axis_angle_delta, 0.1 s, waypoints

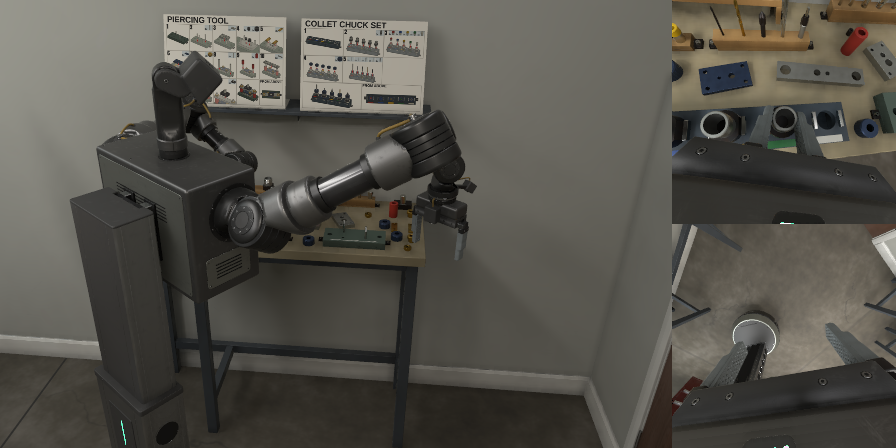R 453 -443 316, 0 0 -100, 0 -100 0, 110. L 545 339 94, 60 28 -75, 38 -92 -4, 30. Base. Camera -646 -1126 1032, 65 60 -46, 68 -73 1

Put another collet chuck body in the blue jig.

right position: -0.1 0.1 0.1
left position: -0.2 0.2 -0.2; rotation: -0.68 -0.73 -0.02 2.1; gripper: 0.0
base: 0.0 0.0 0.0
